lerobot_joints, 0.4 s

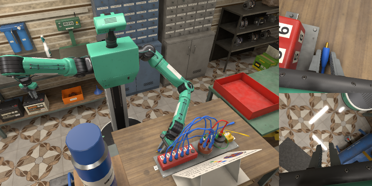R joints 136 45 78 126 75 55 40, -38 -618 239, 1 0 -100, 50 87 1, 17. L joints 43 36 -59 88 77 -67 129, 595 130 16, 2 -51 -86, -100 -4 0, 22. Torso joints 703. Base. Camera 1214 -220 1128, -72 25 -65, 35 93 -3
{"right_j1.pos": 136.2, "right_j2.pos": 44.9, "right_j3.pos": 77.6, "right_j4.pos": 126.3, "right_j5.pos": 75.3, "right_j6.pos": 54.7, "right_j7.pos": 40.0, "right_grip.pos": 16, "left_j1.pos": 42.6, "left_j2.pos": 36.0, "left_j3.pos": -58.8, "left_j4.pos": 88.0, "left_j5.pos": 76.5, "left_j6.pos": -66.9, "left_j7.pos": 129.3, "left_grip.pos": 20, "t1.pos": 702.6, "forward.pos": 0.0, "left.pos": 0.0, "turn_left.pos": 0.0}

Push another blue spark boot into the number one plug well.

{"right_j1.pos": 136.2, "right_j2.pos": 44.8, "right_j3.pos": 77.7, "right_j4.pos": 126.3, "right_j5.pos": 75.3, "right_j6.pos": 54.7, "right_j7.pos": 40.1, "right_grip.pos": 16, "left_j1.pos": 42.4, "left_j2.pos": 35.8, "left_j3.pos": -58.9, "left_j4.pos": 87.5, "left_j5.pos": 76.5, "left_j6.pos": -66.7, "left_j7.pos": 129.0, "left_grip.pos": 0, "t1.pos": 702.5, "forward.pos": 0.0, "left.pos": 0.0, "turn_left.pos": 0.0}
